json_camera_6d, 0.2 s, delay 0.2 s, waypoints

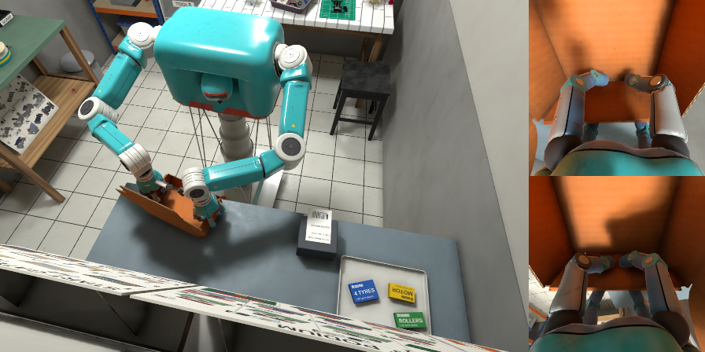R -380 64 1075, 2 54 84, -95 28 -16, 11, tips 0 -13 121, 14 0 120, 0 12 119, -12 0 119. L -180 138 1029, 7 55 83, -30 -78 54, 32, tips 0 23 123, 23 0 123, 0 -23 123, -23 0 123. Base. Camera 1747, -2 -54 -84
{"right": {"position": [-0.380, 0.064, 1.075], "rotation": [0.324, 0.792, -0.517, -0.946, 0.280, -0.163], "gripper": 0.011, "thumb": [0.000, -0.013, 0.121], "index": [0.014, 0.000, 0.120], "middle": [0.000, 0.012, 0.119], "ring": [-0.012, 0.000, 0.119]}, "left": {"position": [-0.180, 0.138, 1.029], "rotation": [-0.951, 0.288, -0.108, -0.299, -0.784, 0.544], "gripper": 0.032, "thumb": [0.000, 0.023, 0.123], "index": [0.023, 0.000, 0.123], "middle": [0.000, -0.023, 0.123], "ring": [-0.023, 0.000, 0.123]}, "base": [0.000, 0.000, 0.000]}

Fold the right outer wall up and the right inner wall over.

{"right": {"position": [-0.380, 0.064, 1.074], "rotation": [0.324, 0.792, -0.517, -0.946, 0.280, -0.162], "gripper": 0.000, "thumb": [-0.001, 0.002, 0.112], "index": [-0.007, 0.001, 0.107], "middle": [-0.003, -0.012, 0.100], "ring": [0.013, 0.002, 0.099]}, "left": {"position": [-0.180, 0.129, 1.014], "rotation": [-0.952, 0.286, -0.111, -0.299, -0.784, 0.544], "gripper": 0.036, "thumb": [0.000, 0.025, 0.123], "index": [0.024, 0.000, 0.123], "middle": [0.000, -0.025, 0.123], "ring": [-0.025, 0.000, 0.123]}, "base": [0.001, 0.000, 0.000]}
